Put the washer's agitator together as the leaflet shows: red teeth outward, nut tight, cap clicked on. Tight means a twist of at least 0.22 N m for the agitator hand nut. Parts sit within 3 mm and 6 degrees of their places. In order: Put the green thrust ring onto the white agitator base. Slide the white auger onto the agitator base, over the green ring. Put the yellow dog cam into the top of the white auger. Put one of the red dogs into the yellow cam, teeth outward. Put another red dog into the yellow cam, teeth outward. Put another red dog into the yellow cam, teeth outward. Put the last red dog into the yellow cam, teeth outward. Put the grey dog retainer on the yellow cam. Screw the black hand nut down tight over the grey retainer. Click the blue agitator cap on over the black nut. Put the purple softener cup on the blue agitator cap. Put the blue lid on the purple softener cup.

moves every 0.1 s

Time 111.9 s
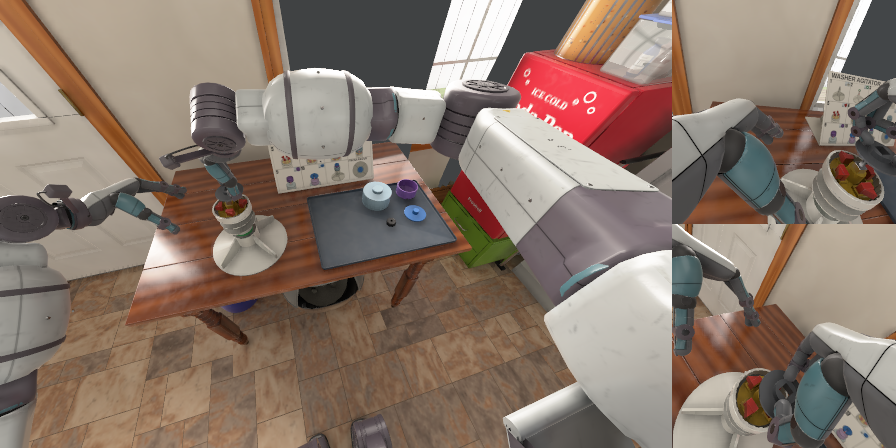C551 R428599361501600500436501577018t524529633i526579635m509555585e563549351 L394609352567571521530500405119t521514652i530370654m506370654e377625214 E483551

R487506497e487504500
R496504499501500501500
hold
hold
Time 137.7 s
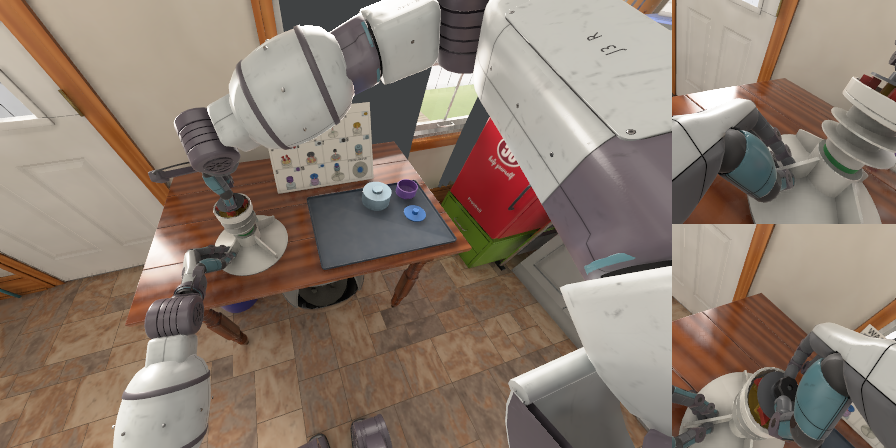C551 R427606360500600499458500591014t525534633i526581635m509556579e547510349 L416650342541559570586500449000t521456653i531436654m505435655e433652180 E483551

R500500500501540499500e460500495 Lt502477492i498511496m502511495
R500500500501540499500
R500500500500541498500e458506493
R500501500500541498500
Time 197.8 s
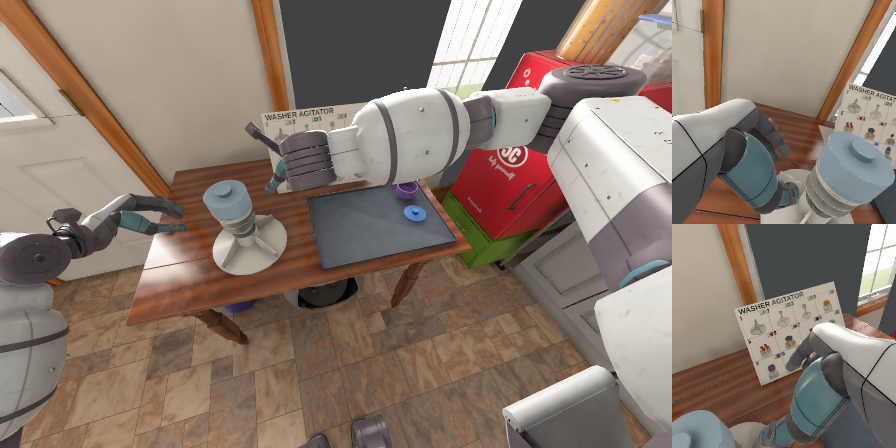C551 R467594370442578524539501592060t522503654i521613655m509554593e602542344 L398608344564568536548501412040t521472653i530412654m506412654e375624198 E483551

R550514517499500499500e551502476 L486470525498516503500
R550514517e549502473 L488483521498513502500
R551514517500500499500e547500471 L493493513
R552514517e544500469 L497497505500502500500
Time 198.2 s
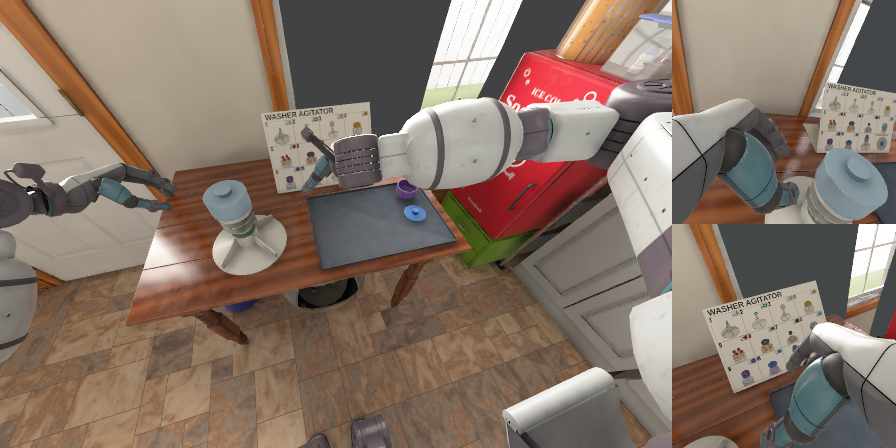C551 R489601377443579523539501592062t521502654i521614655m509554593e623542332 L393599352567571521531500405040t521472653i530412654m506412654e366614213 E483551

R551515516500501499500e542501469
R551514517e538501468
R551516518e536501467
R551517518499500499500e533501467
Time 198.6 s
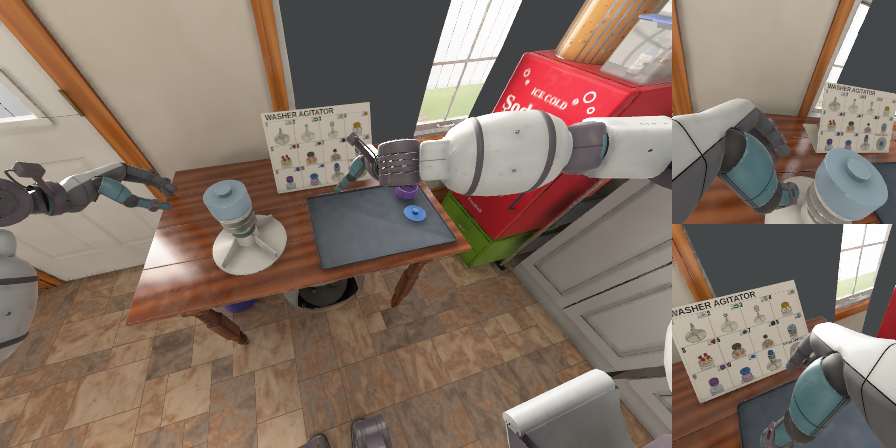C551 R508606384444579524540501592062t521502654i521614655m509554593e640543318 L393599352567571521530500405040t521472653i530412654m506412654e366615214 E483551

R550516518e528500469
R550516518500501499500e526500470
R550517517e524499471
R550517518e521497473 L500500500
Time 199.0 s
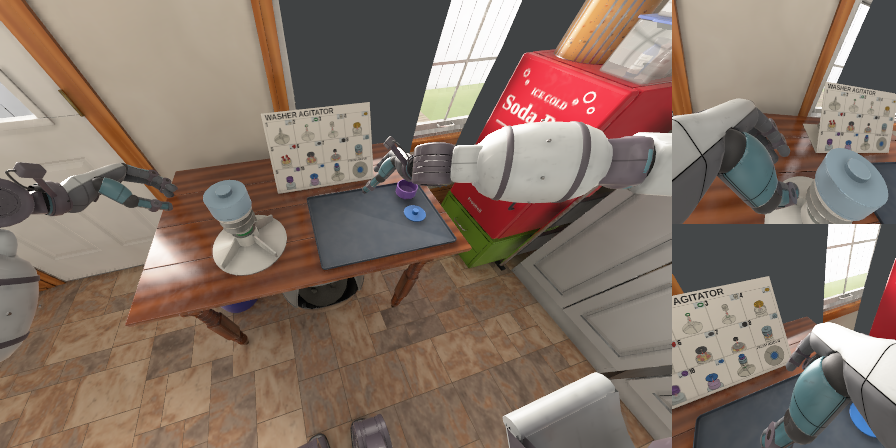C551 R533615393445580523540501592062t521502654i521614655m509554593e652543305 L393599352567571521531500405040t521472653i530412654m506412654e366615213 E483551

R550517519500500499500
R550518518
R550518518500501499500
R549518519
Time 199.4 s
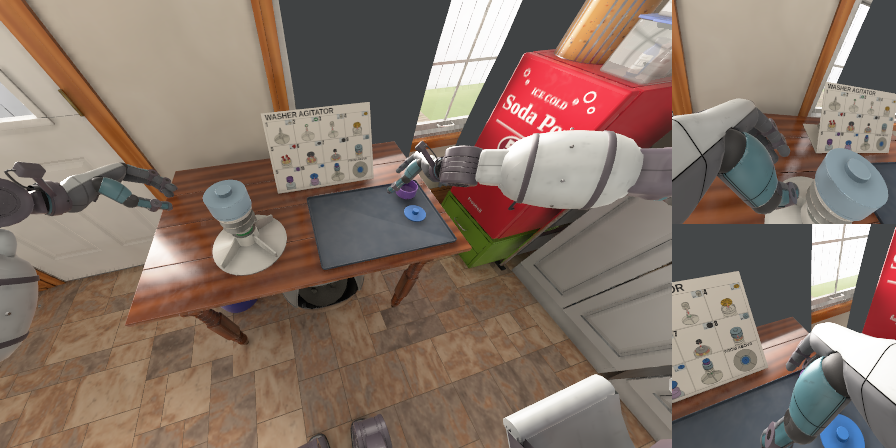C551 R554622401446581523540501591062t521502654i521614655m509554593e658542295 L393599352567571521531500405040t521472653i530412654m506412654e366615213 E483551

R548520519
R548521519500501499500
R546522519
R542523519e500499500
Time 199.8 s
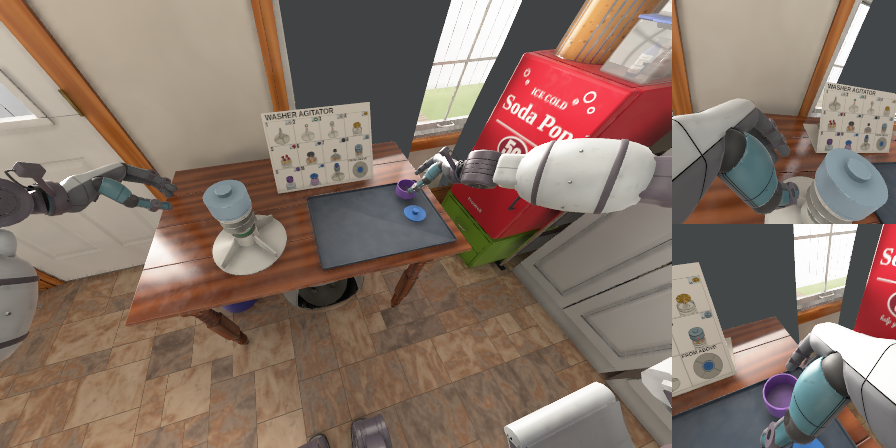C551 R572630408447581523541501591062t521502654i521614655m509554593e661543291 L393599352567571521531500405040t521472653i530412654m506412654e366615213 E483551

R531522516500500499500
R518517513
R508512506
hold
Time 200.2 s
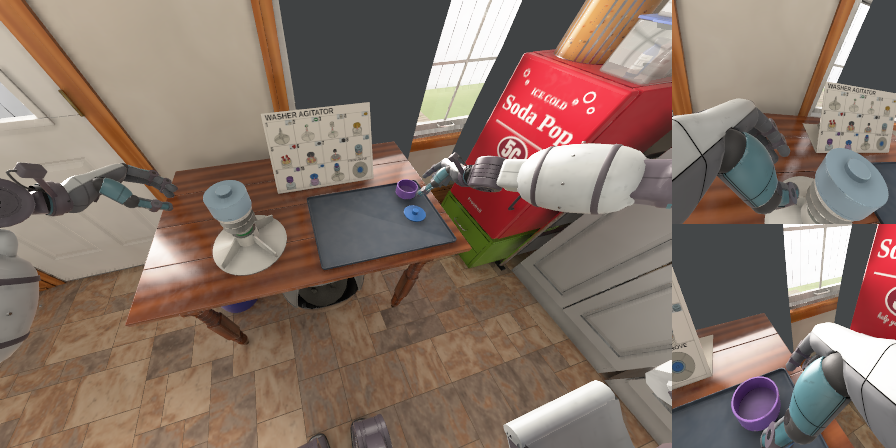C551 R584639415447582523541501591062t521502654i521614655m509554593e660544293 L393599352567571521531500405040t521472653i530412654m506412654e366615213 E483551

hold
hold
R490502504
R479506508
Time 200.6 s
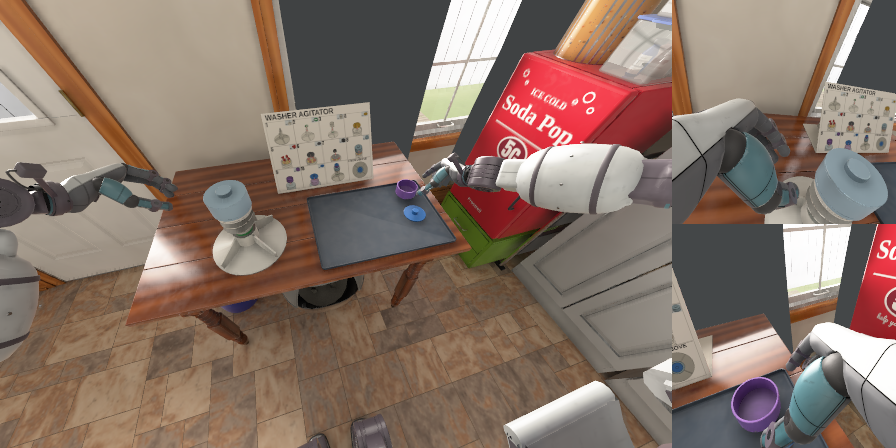C551 R583639416447582523541500591062t521502654i521614655m509554593e659544294 L393599352567571521531500405040t521472653i530412654m506412654e366615214 E483551

R476510509
R481512508
R487511506
R491510503
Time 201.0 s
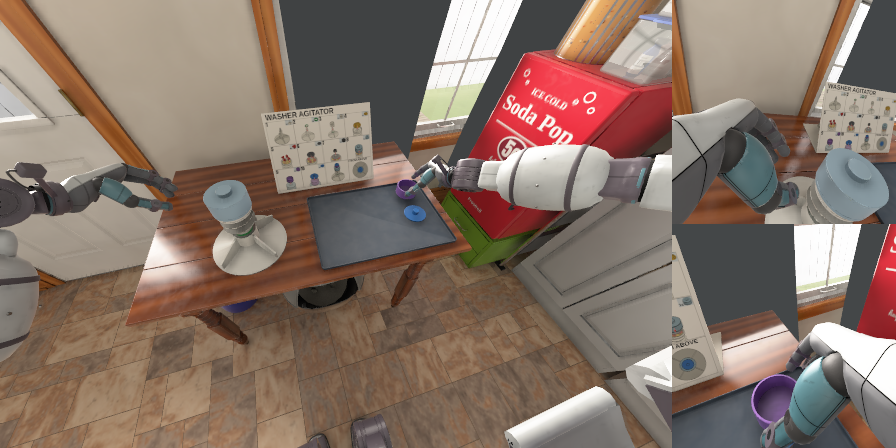C551 R574644419448582523541500591062t521502654i521614655m509554593e655547301 L393599352567571521531500405040t521472653i530412654m506412654e366615213 E483551

R494510502
R494510503
R496507502
hold
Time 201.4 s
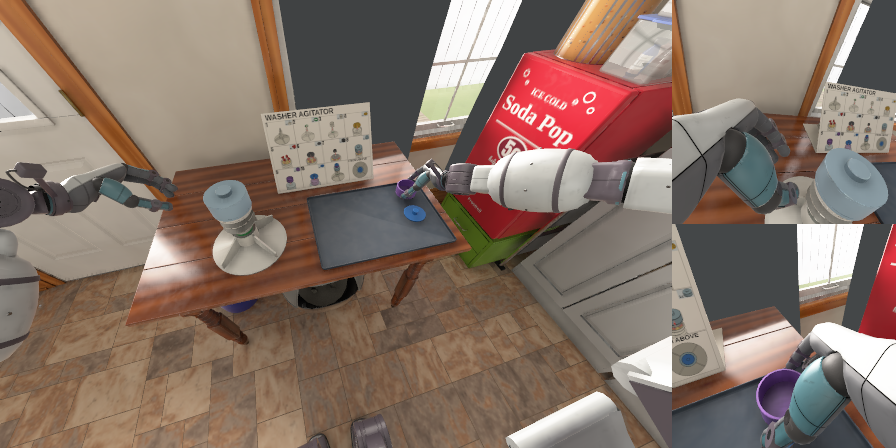C551 R572648420447582523541500591062t521502654i521614655m509554593e652549303 L393599352567571521531500405040t521472653i530412654m506412654e366615213 E483551

hold
hold
hold
hold
Rt500503500i500497500
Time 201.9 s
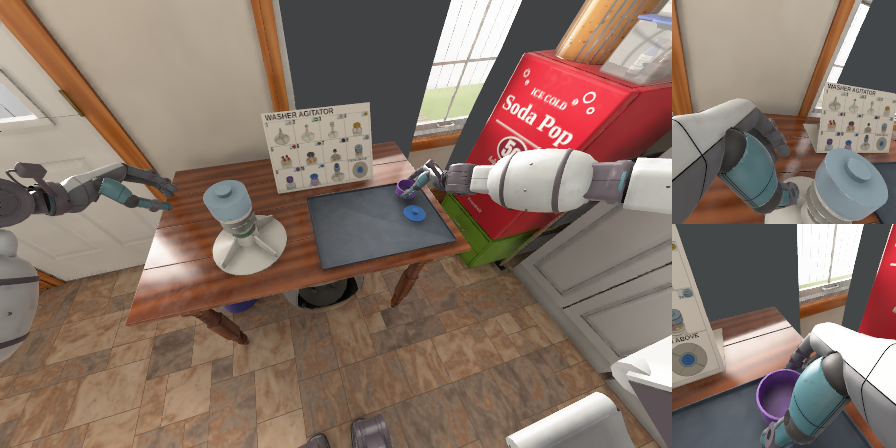C551 R572648420448582523541500591062t521502654i521614655m509554593e652550303 L393599352567571521531500405040t521472653i530412654m506412654e366615213 E483551

Rt500507500i500494500
Rt500510500i500491499
Rt500509497i500490495
Rt501509491i501491490
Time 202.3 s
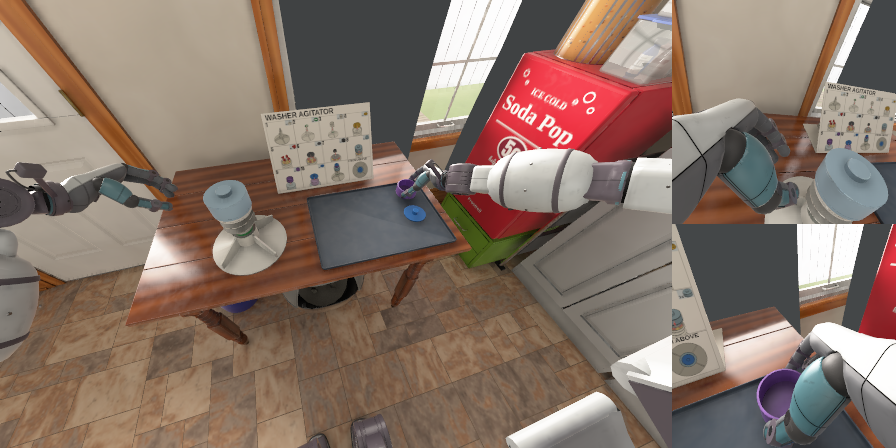C551 R572648420448582523541500591050t521510652i521605652m509554593e652550303 L393599352567571521531500405040t521472653i530412654m506412654e366615213 E483551

Rt501504497i500498501
Rt500503503i501496505m500500497
Rt499505505i501490505m500499496
Ri501489501m500499496
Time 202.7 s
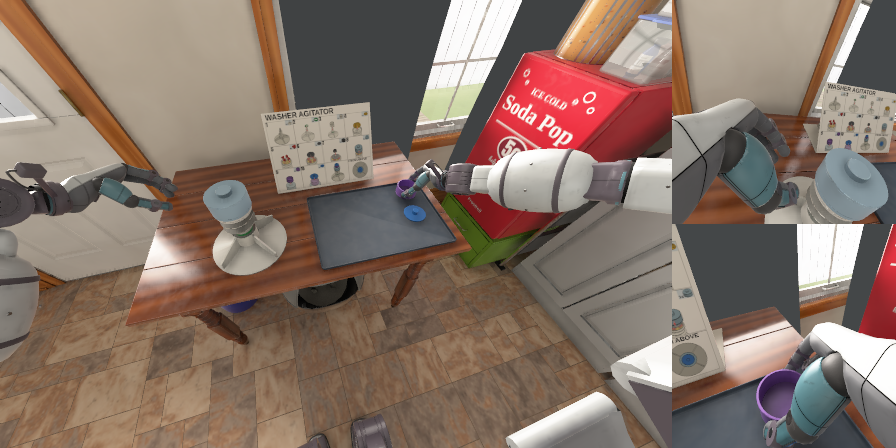C551 R572648420448582523541500591050t521509653i522604654m509554590e652550303 L393599352567571521531500405040t521472653i530412654m506412654e366615213 E483551

Rt500509501m500500496
Rt501512500i501489497m500500496
Rm500500496
Ri501490497m500500496
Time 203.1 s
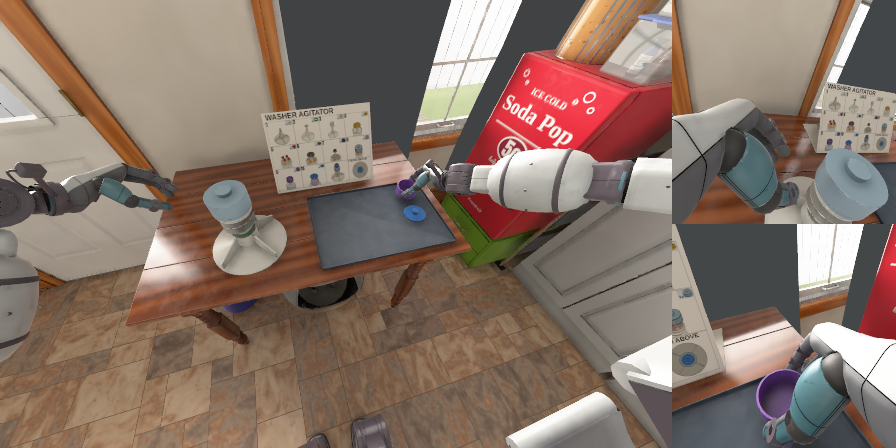C551 R572648420448582523541500591049t522509653i522603652m509554585e652550303 L393599352567571521531500405040t521472653i530412654m506412654e366615213 E483551

hold
R499498500m500500496
R497491499
R492482497
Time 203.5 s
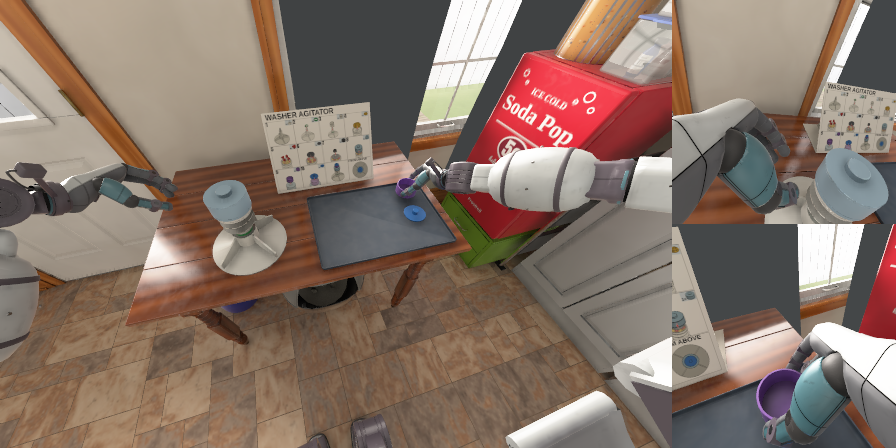C551 R571645419448582523541500591049t522510653i521603652m509554581e653549303 L393599352567571521531500405040t521472653i530412654m506412654e366615213 E483551

R480475492t500511499m500501498e502490499
R468472487e500491502
R459471484e497494505
R455474482e495495508
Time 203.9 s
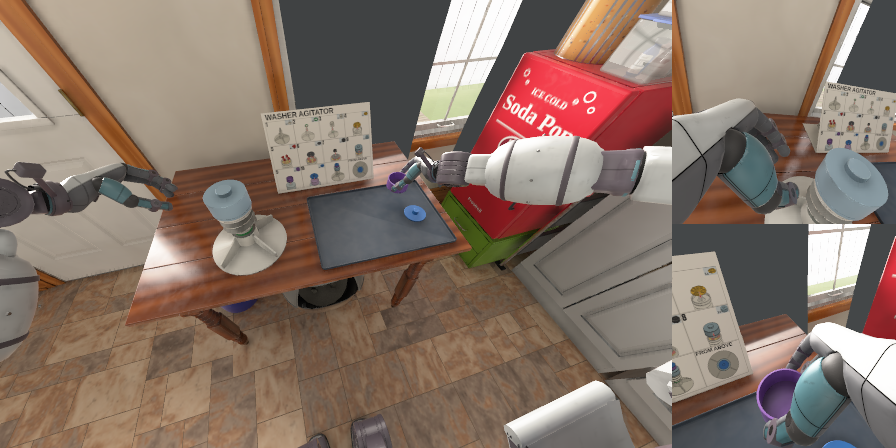C551 R557633414448582524541500591049t521509653i521603652m509555579e653546303 L393599352567571521531500405040t521472653i530412654m506412654e366615214 E483551

R454474482500499500500
R454477481
R453476482
R452477481e484497519
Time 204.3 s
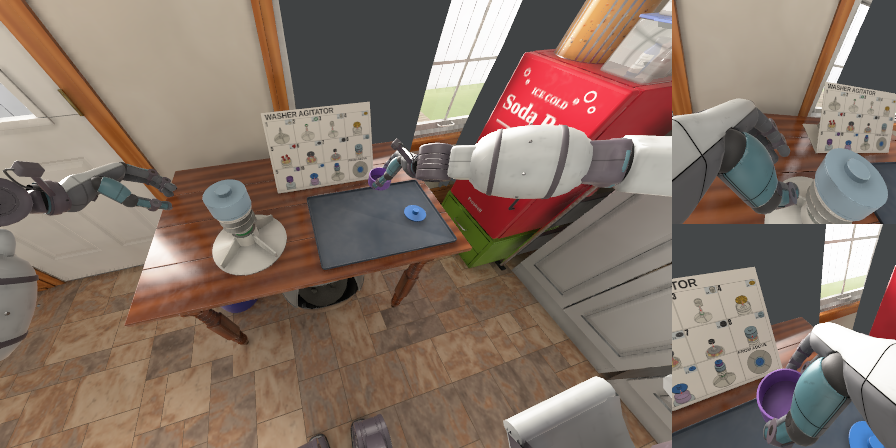C551 R537622405448582524541500591049t521509653i521603652m509555579e649545308 L393598352567571521531500405040t521472653i530412654m506412654e366614214 E483551

R452478481e482495521
R452478482e480497522
R452479481e478499523
R452479481500499500500e474497525
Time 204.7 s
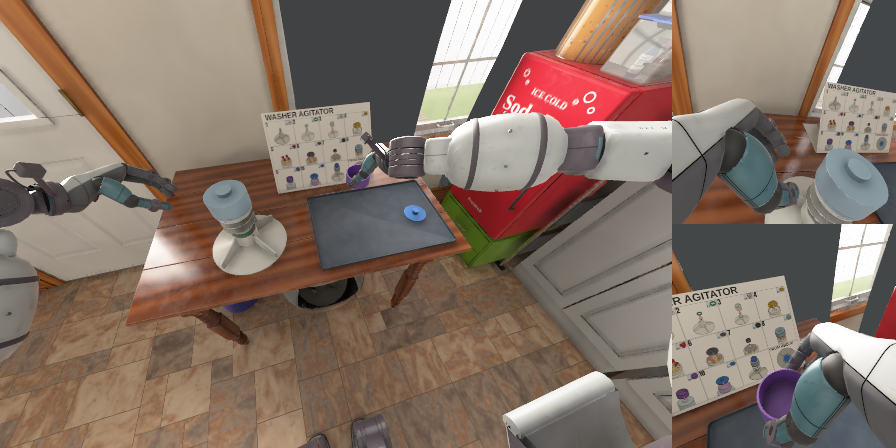C551 R516613397447582524540500591049t521509653i521603652m509555579e640544318 L393599352567571521531500405040t521472653i530412654m506412654e366615213 E483551

R452479481e471497526
R452479481e470496526
R452479481e465496527
R452479481500499499500e463495527
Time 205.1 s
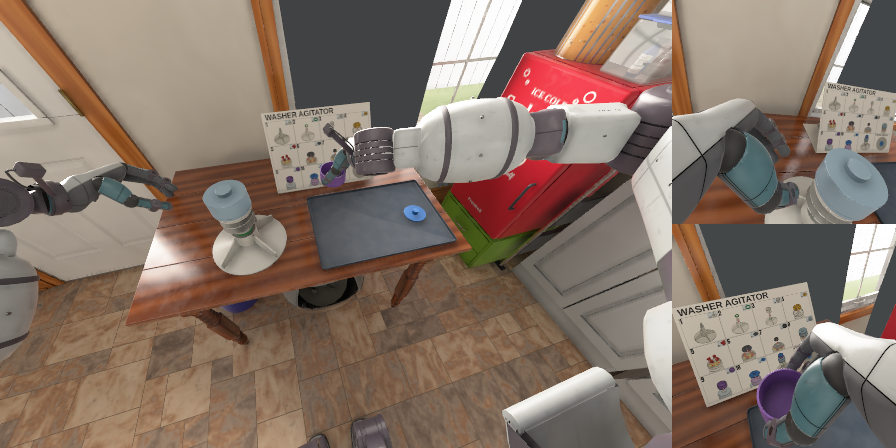C551 R496604388447582523540500592049t521509653i521603652m509555579e627542329 L393599352567571521531500405040t521472653i530412654m506412654e366614214 E483551

R452481481e462496526
R451480481e457494526
R451480481e455493525
R451481481e453493523
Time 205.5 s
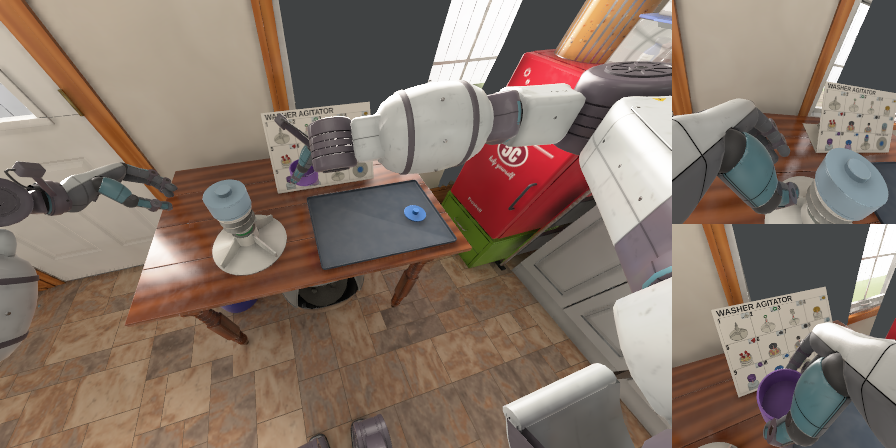C551 R475595380448582523540500592049t521509653i521603652m509555579e609539340 L393599352567571521531500405040t521472653i530412654m506412654e366614213 E483551

R451481481e452492521
R451481481500499500500e451492518
R451483480e450493516
R451482481e448492514
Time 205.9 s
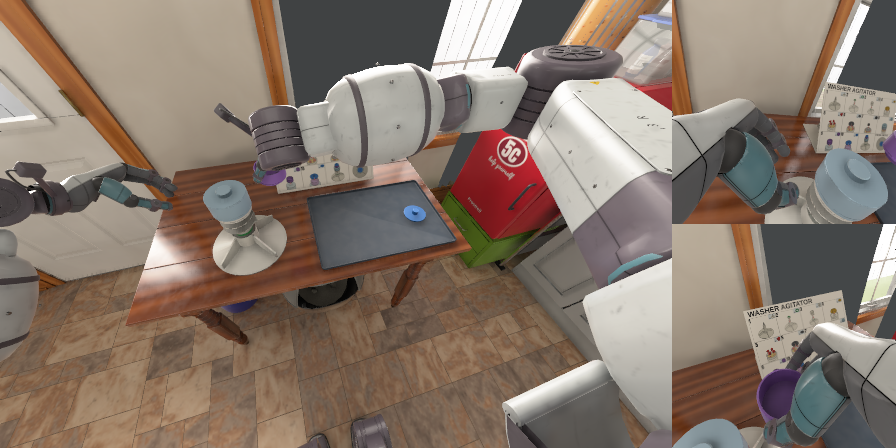C551 R454588371447582522539500592049t521509653i521603652m509555579e588537348 L393599352567571521531500405040t521472653i530412654m506412654e366615214 E483551

R451484480e447493512
R451484481e447493509
R452489481e448495506
R456494482e451498503
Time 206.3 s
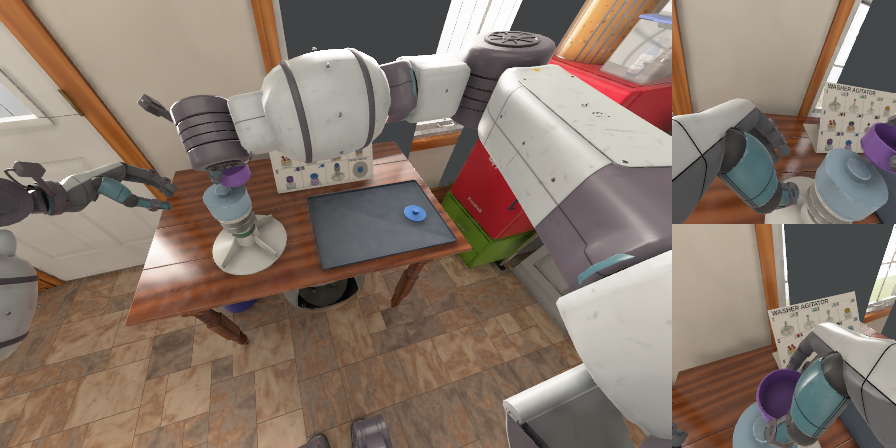C551 R433582363448582522539500592049t521509653i521603652m509555579e565534352 L393599352567571521531500405040t521472653i530412654m506412654e366615214 E483551

R469502487e465502501
R483508493e483505501
R494508498e493505500
hold
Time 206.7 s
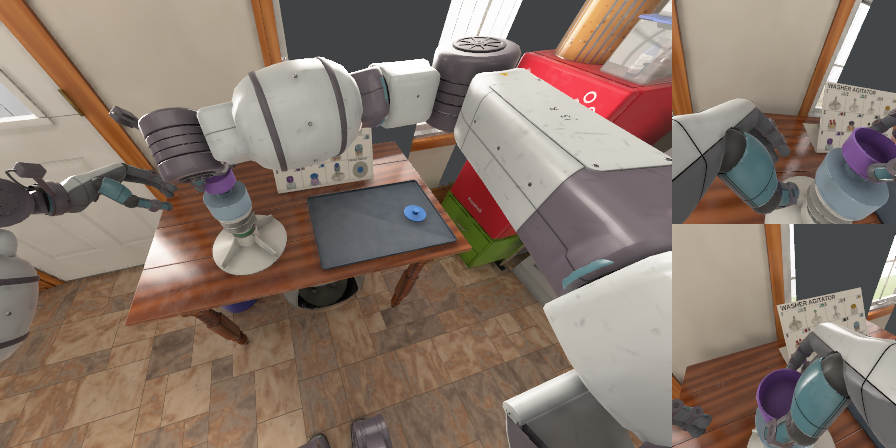C551 R426585360448582522539500592049t521509653i521603652m509555579e554535352 L393599352567571521531500405040t521472653i530412654m506412654e366615213 E483551

hold
hold
R501503500498500501500
R501507500496500501500
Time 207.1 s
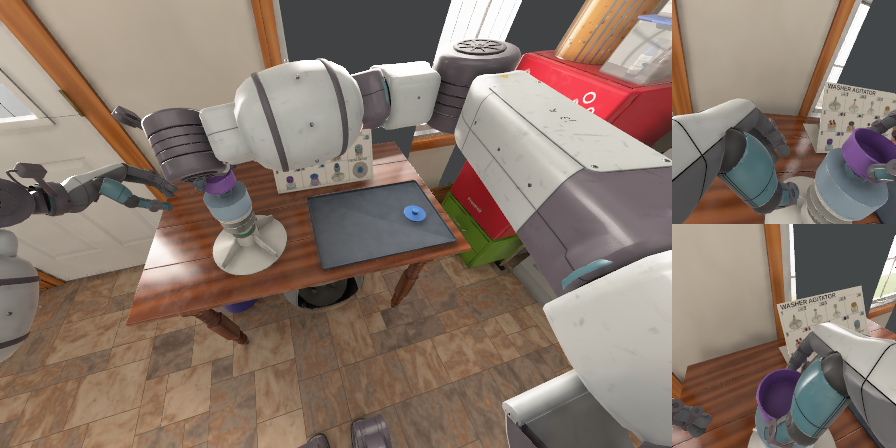C551 R426586360447582521539502592049t521509653i521603652m509555579e555536352 L393599352567571521531500405040t521472653i530412654m506412654e366615214 E483551

R502509500
R501508500
R500509499
R499508500
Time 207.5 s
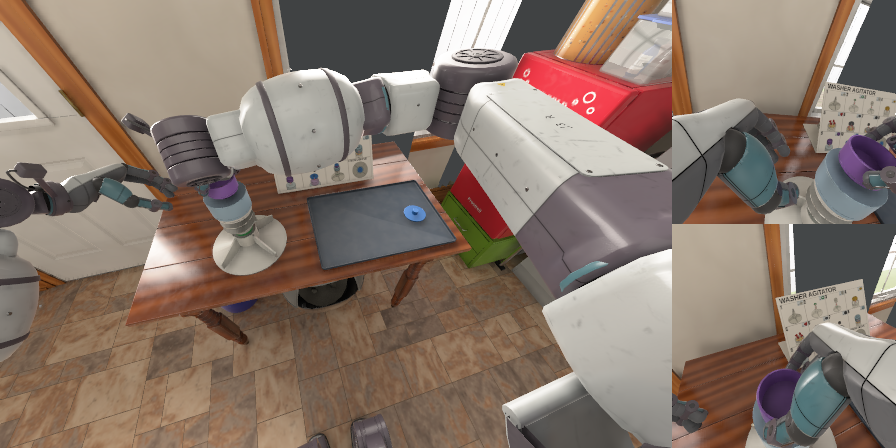C551 R427590360447582519539504592049t522509653i521603652m509555579e555539352 L393599352567571521531500405040t521472653i530412654m506412654e366615214 E483551

hold
R500501500
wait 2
Rt500508500i501492500m500501500
Rt500503500i500497500
Rt500499500i500500501m500499500
Ri500501502m500499500
Rt500499500i500501502
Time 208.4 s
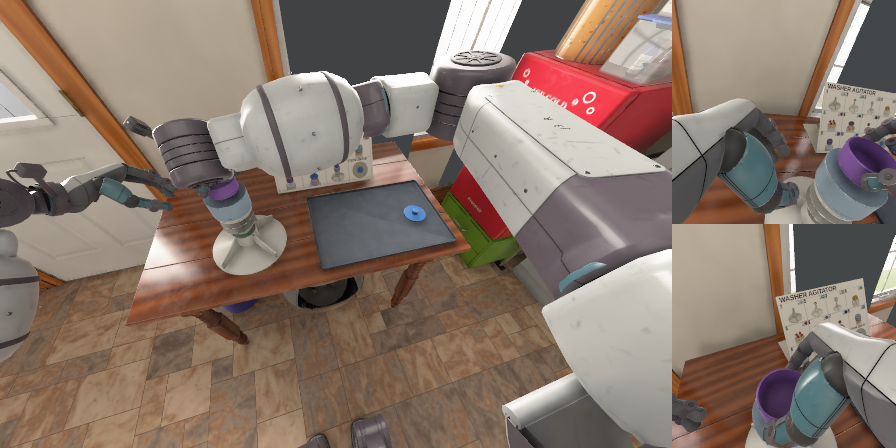C551 R427590360447582519539503592052t522508653i521605653m509555579e555539352 L393599352567571521531500405040t521472653i530412654m506412654e366615214 E483551

Ri500501502
Rt500497500i500502501
Rt499494500i500506500m500500504
Rt499492500i500509500m500500507
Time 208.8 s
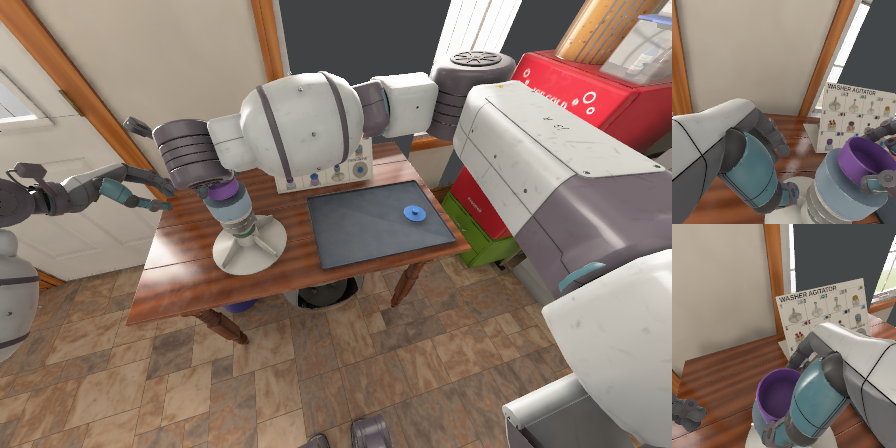C551 R426590360447582519539503592058t522504653i521610654m509554581e555540352 L393599352567571521531500405040t521472653i530412654m506412654e366615213 E483551

Rt499495500m500501509
Rm500500508
Rm500500506
Rm500499504
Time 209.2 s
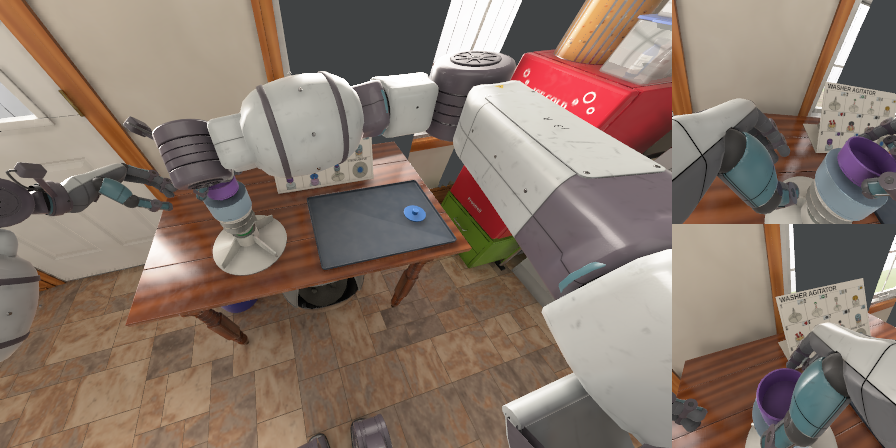C551 R426590360447582519539503592065t521500653i521615654m509554591e555540352 L393599352567571521531500405040t521472653i530412654m506412654e366615213 E483551

hold
R500498500m500500501
R500492500e499492500
R500486500e499489500
R500484500e500490500
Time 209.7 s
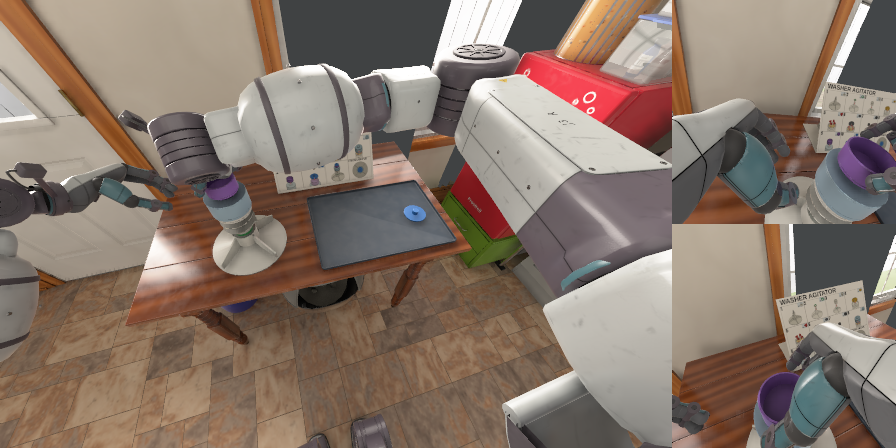C551 R426587360447582520539503592065t521500653i521615654m509554592e555537352 L393599352567571521531500405040t521472653i530412654m506412654e366615213 E483551

R501487500e501493500
R500492501
R500497500
hold
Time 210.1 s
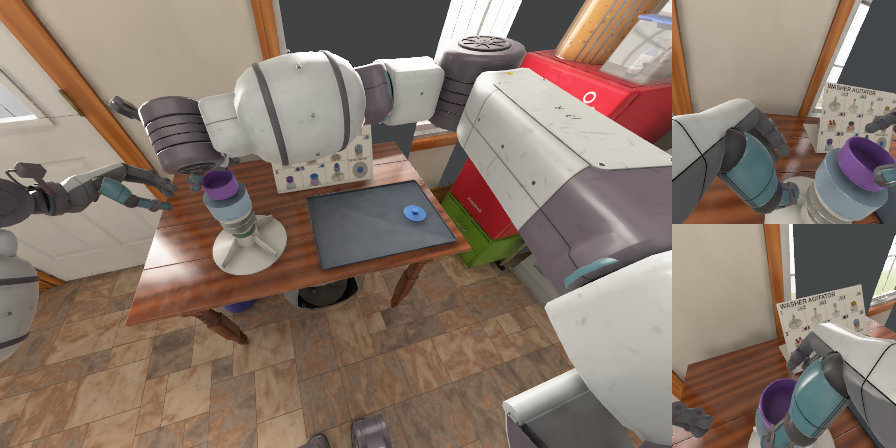C551 R427583360447582519539503592065t521500653i521615654m509554592e555535352 L393599352567571521531500405040t521472653i530412654m506412654e366615213 E483551

hold
R509492499t500504500i500498500
R521486498t500507500i500494500
R537491500t500510500i500491500e536494498
